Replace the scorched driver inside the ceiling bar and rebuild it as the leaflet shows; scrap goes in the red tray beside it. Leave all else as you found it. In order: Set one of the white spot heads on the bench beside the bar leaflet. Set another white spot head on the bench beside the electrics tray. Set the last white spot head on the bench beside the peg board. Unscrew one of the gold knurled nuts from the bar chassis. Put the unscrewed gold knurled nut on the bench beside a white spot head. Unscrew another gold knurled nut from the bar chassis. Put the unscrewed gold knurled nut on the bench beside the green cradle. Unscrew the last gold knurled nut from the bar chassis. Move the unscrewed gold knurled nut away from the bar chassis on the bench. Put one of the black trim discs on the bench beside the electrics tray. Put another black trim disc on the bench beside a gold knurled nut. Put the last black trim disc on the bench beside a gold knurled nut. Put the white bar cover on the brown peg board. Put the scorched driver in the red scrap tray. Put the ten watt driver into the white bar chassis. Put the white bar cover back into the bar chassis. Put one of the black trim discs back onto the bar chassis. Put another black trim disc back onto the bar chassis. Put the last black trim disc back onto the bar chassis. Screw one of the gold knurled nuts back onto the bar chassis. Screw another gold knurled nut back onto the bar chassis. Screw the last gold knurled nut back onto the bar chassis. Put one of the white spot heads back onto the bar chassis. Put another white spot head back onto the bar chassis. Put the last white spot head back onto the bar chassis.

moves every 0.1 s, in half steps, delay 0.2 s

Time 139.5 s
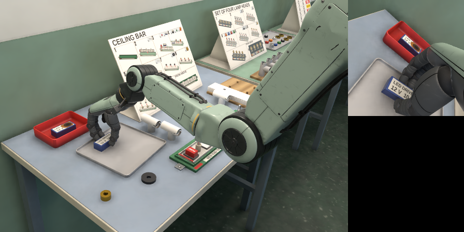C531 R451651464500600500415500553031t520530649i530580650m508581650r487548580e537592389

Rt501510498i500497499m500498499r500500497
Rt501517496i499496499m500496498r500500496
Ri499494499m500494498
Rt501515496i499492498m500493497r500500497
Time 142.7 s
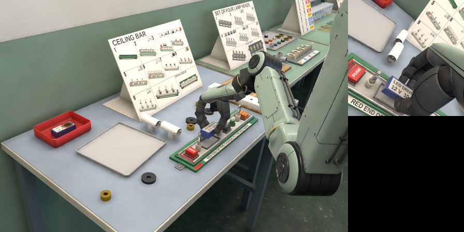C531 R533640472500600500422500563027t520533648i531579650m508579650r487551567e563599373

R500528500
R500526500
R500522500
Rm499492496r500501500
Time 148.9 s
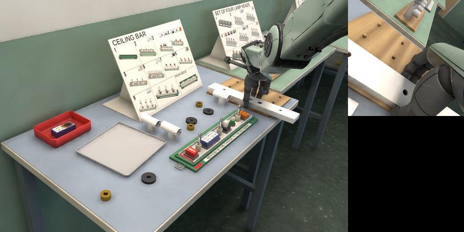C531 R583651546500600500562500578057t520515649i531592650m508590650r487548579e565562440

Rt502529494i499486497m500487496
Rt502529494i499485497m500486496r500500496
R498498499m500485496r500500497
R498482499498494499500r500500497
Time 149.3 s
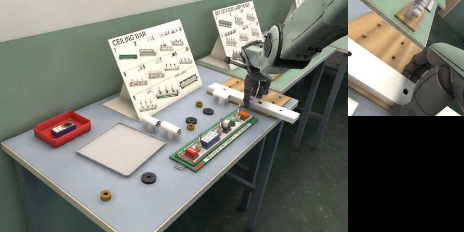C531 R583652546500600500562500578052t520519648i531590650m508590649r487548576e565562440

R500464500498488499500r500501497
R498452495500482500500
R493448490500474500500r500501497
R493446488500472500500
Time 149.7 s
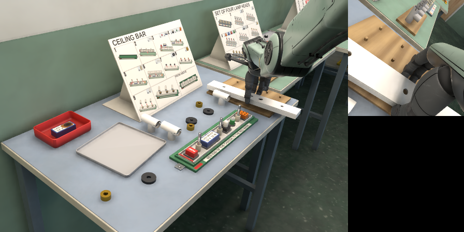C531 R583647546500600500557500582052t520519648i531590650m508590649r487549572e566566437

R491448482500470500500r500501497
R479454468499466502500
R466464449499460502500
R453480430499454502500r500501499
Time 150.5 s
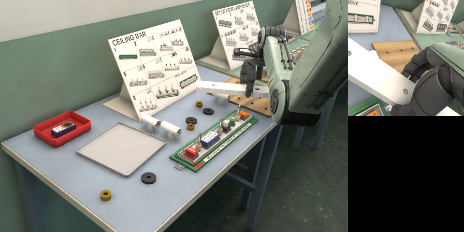C531 R570631526501600501501499600052t520519648i531590650m508590649r487551567e567586413

R440500410499444502500
R439500412496444503500
R441500413496446503500
R445500415497446501500
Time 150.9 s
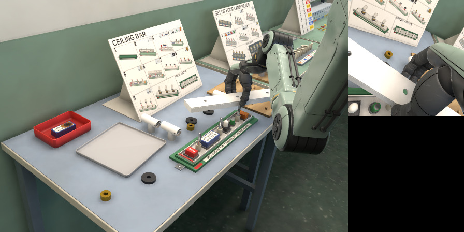C531 R557631506501600501460499592052t520519648i531590650m509590649r487551567e566593397

R450502424497450501500
R458502439496462503500
R471502458496474503500
R485500480497486501500
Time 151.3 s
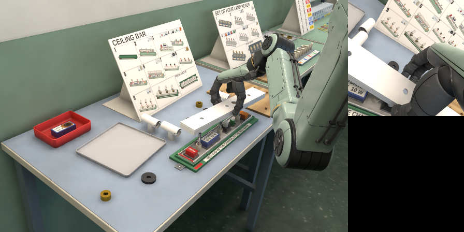C531 R545631488501600501428500570052t520519648i531590650m509590649r487551567e565596388

hold
hold
R502510501
R500520500
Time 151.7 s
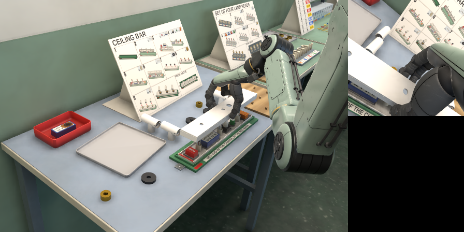C531 R542631484501600501422500563052t520519648i531590650m509590649r487551567e565597386

R500524500
R500524500
R500520500
R500516500
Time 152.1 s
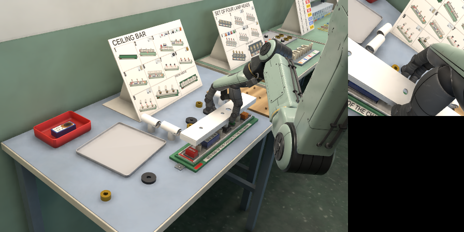C531 R542636484500600500422500563052t520519648i531590650m509590649r487551567e565597385

R500512500
R500512500
hold
hold
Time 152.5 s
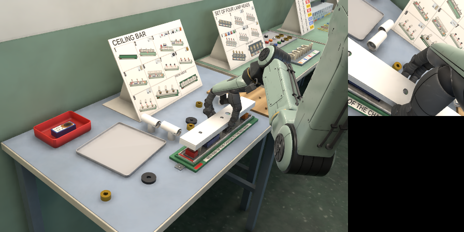C531 R542639484500600500422500563052t520519648i531590650m509590649r487551567e565597385

hold
hold
R500518500
R500538500
R500540500
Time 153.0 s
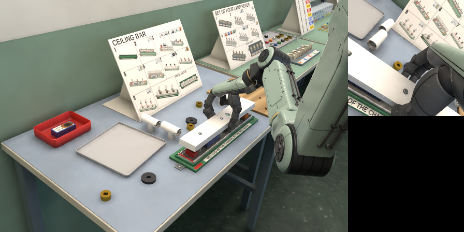C531 R542640484500600500422500563052t520519648i531590650m509590649r487551567e565597385

R500532500
R501518498
hold
hold
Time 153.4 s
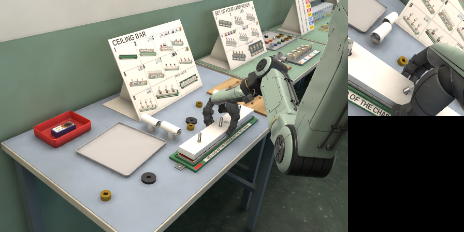C531 R542648485500600500422500563052t520519648i531590650m509590649r487551567e565597384

hold
R500502500t502522496i499489498m499489497
Rt501507499i500496499m500496499
Rt500499500i500501500m500501500
hold
Ri500501500m500501500
Rt500499500i500501500m500501500
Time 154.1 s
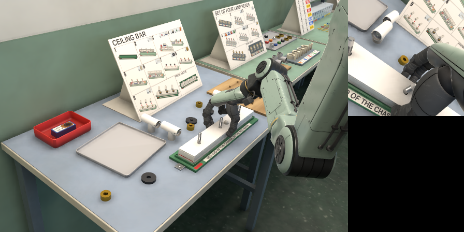C531 R542649485500600500422500563055t520517648i531591649m509591650r487551567e565597383

Rt500498500i500503500m500503500
R498496499t500494500i500508500m500508500r500499503
R498476499t500494500i500508500m500509500r500497507
R500452500t500497500m500506500r500498509
R501432503i499502500r500498508
R500424504r500500505
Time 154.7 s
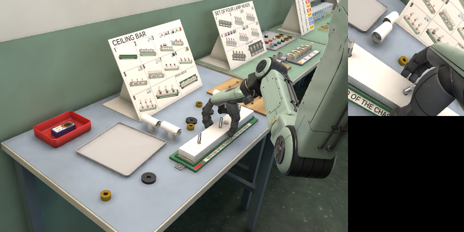C531 R542647484500600500422500563067t520512649i531598650m509598650r487550570e565597383

R499440513r500500503
R497468525
R497496540r500500501
R495518548
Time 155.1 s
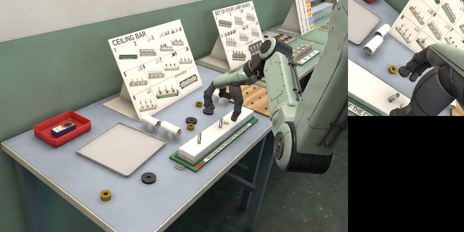C531 R542632486500600501422500563070t520511648i530600650m509601650r487549578e565596387

R495532540
R499536522
R499524506
hold
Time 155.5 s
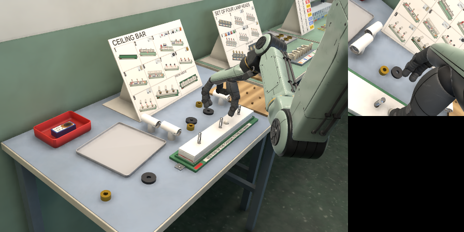C531 R541635495500600499422501563070t520511648i530600650m509601650r487549579e565594395

hold
R500500500
Ri500501500
Rt500498501i499504501m499494498
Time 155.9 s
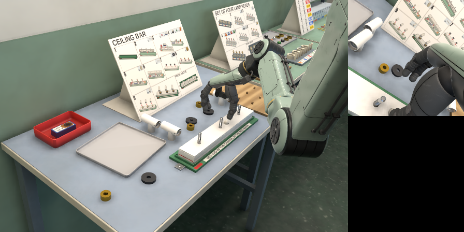C531 R541638496500600500422500563070t520511648i530600650m509601650r487549579e565594395

Rt500490501i496512502m498475488
Rt500482500i493519500m498460467
Rt500480498i493519498m500460451
Rt500485498i493512497m501477459
Ri497506498m501493478
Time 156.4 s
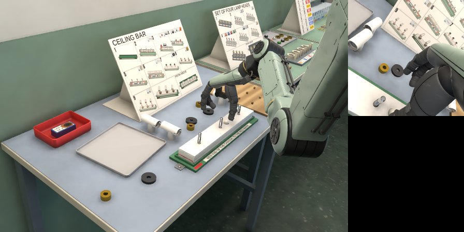C531 R541638496500600500422500563073t520502650i527613651m507575636r487549579e565594395

Ri497502499m501497491
Rm500499493
Ri499500500
Rm500501497
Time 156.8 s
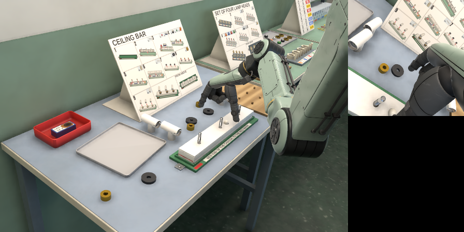C531 R541638496500600500422500563083t520487647i521625648m508553595r487549579e565594395

R500500504500504500500t500502501i500492502
R498500523500520500500t500505502i500489502
R498500543500536500500t500508501i500487501
R495500557500550500500t500510501i500489500
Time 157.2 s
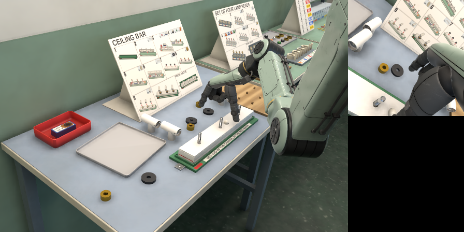C531 R541638496500600500423500563083t520487647i520625648m508552590r487549579e565594395

R496502566500558500500t500511500i500490500
R494502570503558499500t500511500i500490498
R494502570503558499500t500511500i500489492
R495510564503558499500t500509499i501489487
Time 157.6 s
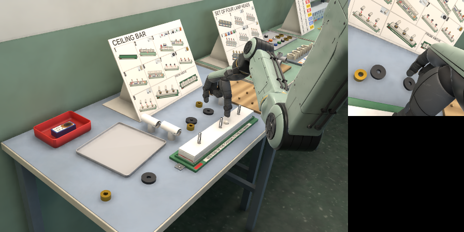C531 R540639508500600499450501587063t520498649i520608650m508553590r487549579e562592399

R494520559503558499500t500510493i502491483
R496536547503554499500t501510486i501497492
R498546532504552497500t502511482i501498494
R499550517502548496500t501509494i501496497m500500499
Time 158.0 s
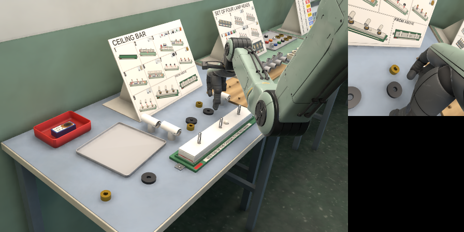C531 R539641522499600499492501600042t520512648i521592637m508553590r487549579e557588408

R498544508501542498500t498497504i500499499
R499528502503526499500t499500498i500500499
R499510502t501500494
Rt501503492
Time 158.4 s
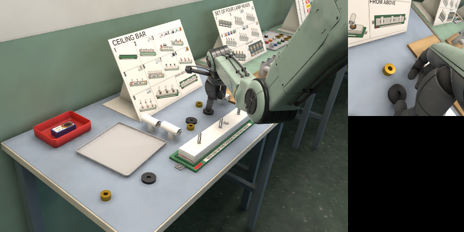C531 R539650527500600499525501597029t522523634i522589631m508553590r487549579e552585413

hold
Rt500500498m500500501
R500514500
R501532498
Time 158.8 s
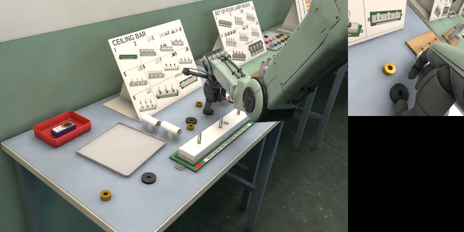C531 R539653527500600500532500595030t522522630i522590630m508553589r487549579e552584414

R501534498
R500526500
R500512500500502500500
R501506498
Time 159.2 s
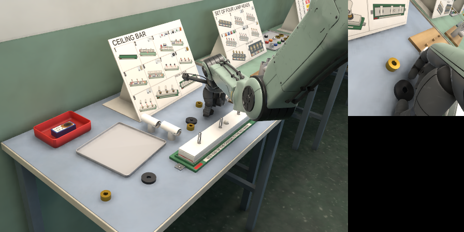C531 R539658527500600500532500595030t522522629i522590630m508553590r487549579e552584414

hold
hold
Rt500503500i500498501
Rt500505500i500496501
hold
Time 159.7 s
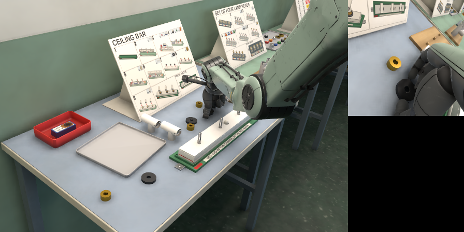C531 R539659527500600501533500595029t522522629i522589629m508553590r487549579e551583415

Rt500504500i500496501
Rt500504500i500495501
hold
Rt500501500i500498500
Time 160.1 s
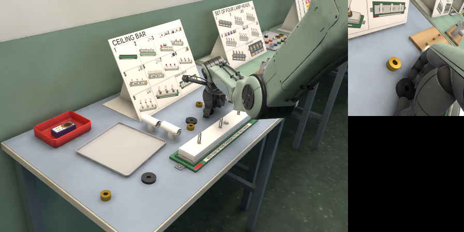C531 R539659528500600501533499595023t522527629i522587630m508553590r487549579e551583415

Rt500499499m500500499
Rt501502499i501496499m500500496r500500497
Rt501504498i501494498r500500496
R500498496498498499500m500500496
R500482496498492499500t500505499m500500496r500500497
R504460495500488500500i501495499m500500496r500500497
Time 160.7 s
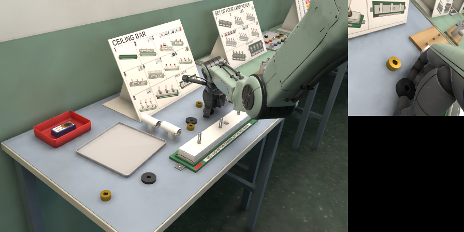C531 R539659527500600501533499594021t522529628i523584630m508553587r487549577e551583415

R517442488500484500500m500500496r500500497
R531436477499478502500t500505499m500500496r500501497
R545440466499476502500i500494499m500500496r500501497
R555450457498474499500
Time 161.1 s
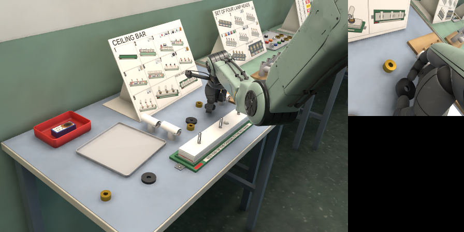C531 R540652526500600500525499597020t522529629i523584630m508553582r487549573e554586411

R562456452498474499500t500506498m500500497r500501497
R562462452499476502500
R558470456499478502500i501494498m500501498r500501498
R547482465498482499500
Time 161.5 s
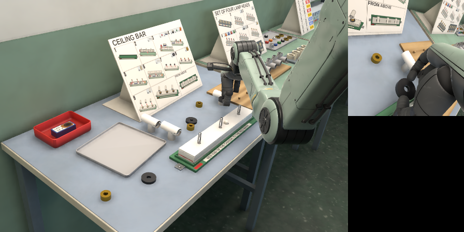C531 R552640517500600500505499600020t522529629i523583630m508553578r487550570e561592401

R531502477498486499500r500501499
R514514489497490501500
R506512496
hold
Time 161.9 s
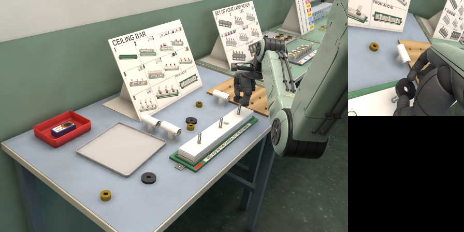C531 R562636509500600501491499600020t522529629i523583630m508554576r487551568e565594394

hold
R499508497
R500514496
R499518497
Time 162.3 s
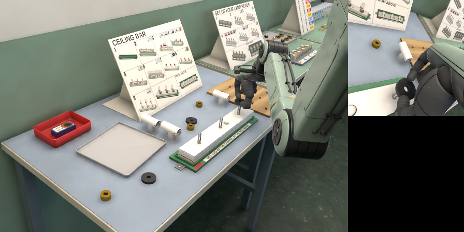C531 R563637509500600500489500599020t522529629i523583630m508554576r487551568e566594395

R500520500
R500528500
R500536500
R500536500
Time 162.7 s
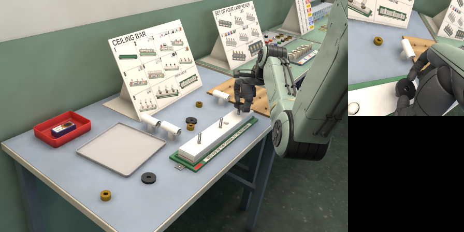C531 R563641508500600500489500599020t522529629i523583630m508554576r487551568e566594394

R500528500
R500514500
hold
hold
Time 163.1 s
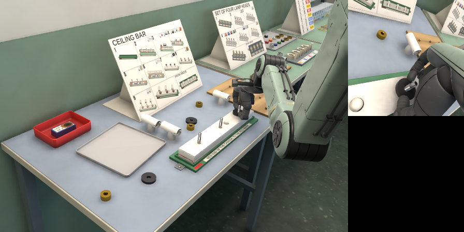C531 R563649508500600499489501599020t522529629i523583630m508554576r487551568e566595393

Rt500503499i500497499
Rt500500501i500499500
Rt500499500i500501500
Rt500499500
Rt500499499i500501500
Rt500498500i500502500
Rt499494500i499506500m500500501r500500501
R498498499t499493500i499507500m500499506r500498506
R498476499t500496500i499507501m500500507r500499506
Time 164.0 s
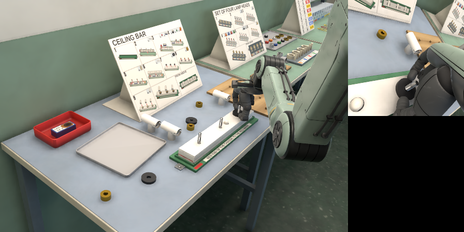C531 R563649508500600500489500599023t522527628i523585630m508554576r487551568e566595393

R500454500500498500500i499503501m500500507r500499506
R496444500501488498500t500501500i500499500m500500507r500499506
R487448500500476500500t500501500i500498500m500499506r500499505
R466470502500464500500r500499504
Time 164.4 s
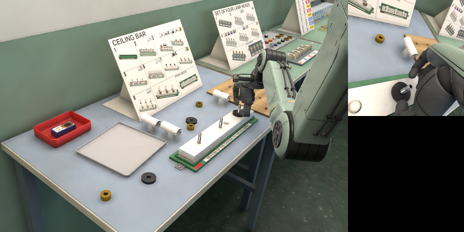C531 R563642508500600500487500599032t522522629i522592630m508553584r487550574e566595393

R444496502498456499500m500500502
R427522501497448501500m500500501
R416534501499440502500r500500501
R413540502499438502500
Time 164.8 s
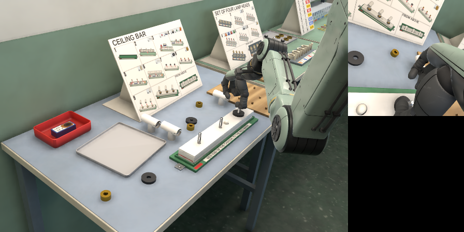C531 R553638508501600500459500591030t522522628i522590630m508553589r487549579e565593397

R413540502501438503500
R416540501501438503500
R420538500499442502500
R433530502499452502500
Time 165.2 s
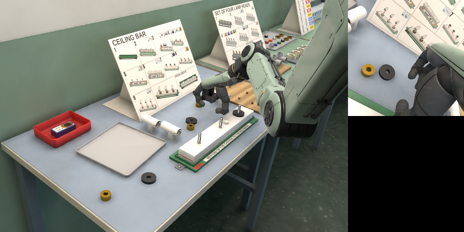C531 R536646508501600500425501567030t522522629i522590630m508552589r487549580e563589406

R449522501502464501500
R474512499502480501500
hold
hold
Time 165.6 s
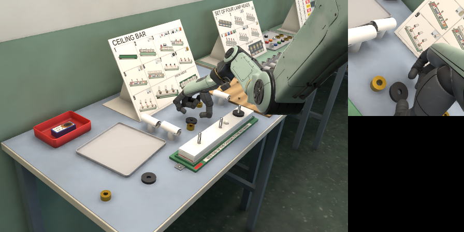C531 R521653509501600500406501533030t522522629i522590630m508552589r487549580e559582418

hold
R500518500
R500536500
R500534500
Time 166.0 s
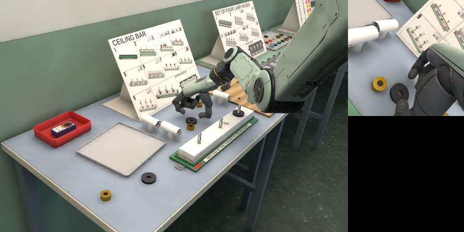C531 R521653509500600500405500532030t522522629i522590630m508552589r487549580e558581419

R500522500
R500510500
hold
hold
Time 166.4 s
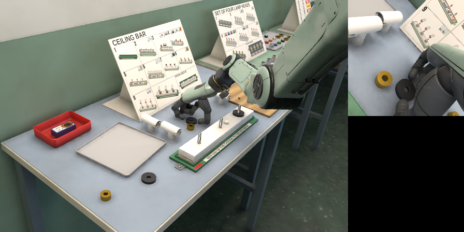C531 R521659509500600500405500532029t522522629i522590630m508552589r487549580e558580421

Rt500503500i500497501
Rt500505500i500495501
hold
Rt501504500i501495500
Rt501503500i501495500
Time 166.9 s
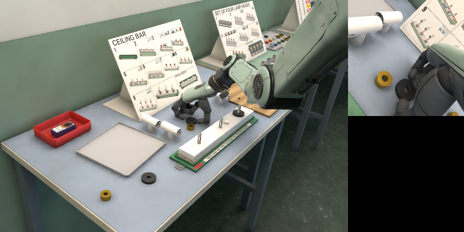C531 R520659509500600500405500532028t522524629i522589630m508552589r487549580e558580421

Rt500503500
Rt500498500i500500501
Rt500500499i500498500m500500499r500500499
Rt500502499i500496499m500500496r500500496
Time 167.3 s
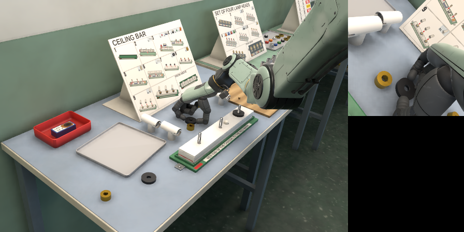C531 R520659509500600501405500532021t522528629i523584630m508552589r487549580e558580421

Rt500505499i500495499
R504494497498498499500m500500496r500500496
R504476495498492499500t501505499i501494499m500500496r500500497
R510456489500488500500t501506499m500500496r500500497
